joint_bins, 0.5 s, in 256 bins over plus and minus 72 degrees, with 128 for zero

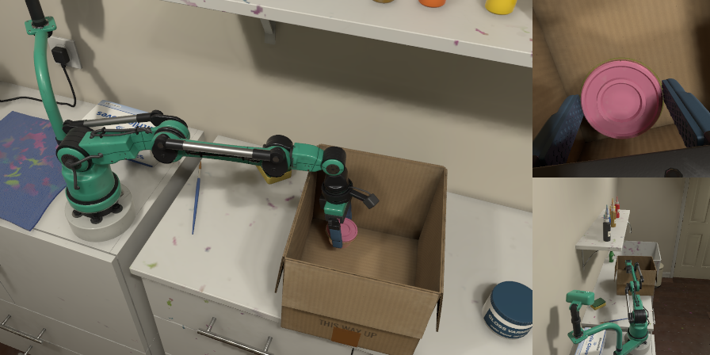R joints 35 75 89 -1 79 -169, 429 -306 82, 15 -12 -98, -71 -70 -2, 64. Camera 24 -816 867, 30 64 -71, 91 -42 0

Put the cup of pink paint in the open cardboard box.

128 130 131 128 131 128 249
